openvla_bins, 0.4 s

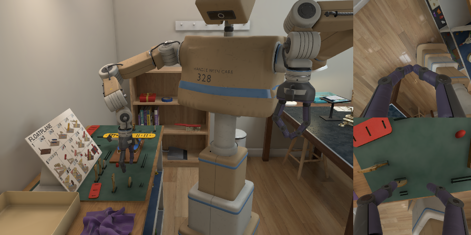R -220 214 1201, 1 95 31, 24 -31 92, 59, tips 0 -38 146, 0 37 147. L 312 45 735, 1 95 31, -85 -16 50, 0, tips 0 9 145, 0 -5 146. Base. Camera 667, -1 -95 -31

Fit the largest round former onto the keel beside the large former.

137 145 102 127 93 117 119 128 128 128 128 128 128 129 128 128 128 128 128 0 128 128 128 128 128 128 128 128 128
